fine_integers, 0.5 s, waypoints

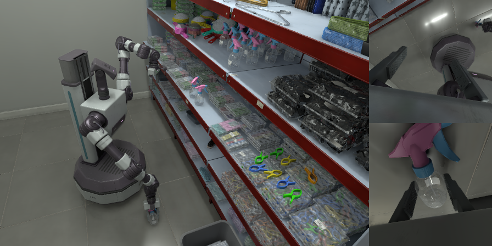R 455 -244 20, 23 -41 -88, 86 51 -1, 58. L 251 348 766, 0 0 -100, 0 -100 0, 104. Camera 879 -1138 1592, -20 78 -59, 96 28 4
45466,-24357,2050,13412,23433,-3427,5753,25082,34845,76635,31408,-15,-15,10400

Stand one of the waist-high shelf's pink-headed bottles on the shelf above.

45588,-24398,12954,13416,23430,-3431,5193,25072,34861,77496,31416,-15,1,10400
